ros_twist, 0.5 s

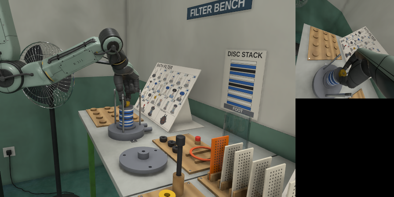R 456 213 135, 8 -2 -100, 18 98 0, 12, tips 19 34 149, 21 78 151, 8 52 89, -14 48 79. Base. Camera 657 -651 353, -13 97 -23, 99 13 1

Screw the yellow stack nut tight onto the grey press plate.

twist: {linear: {x: -0.001, y: 0.002, z: -0.001}, angular: {x: 0.00, y: 0.00, z: -0.37}}
gripper: {position: 0.000}
thumb: {thumb_x: 0.008, thumb_y: 0.061, thumb_z: -0.030}
index: {index_x: 0.012, index_y: -0.069, index_z: -0.035}
middle: {middle_x: 0.000, middle_y: 0.000, middle_z: -0.012}
ring: {ring_x: 0.000, ring_y: 0.000, ring_z: -0.010}
cmd_vel: {linear: {x: 0.000, y: 0.000}, angular: {z: 0.000}}
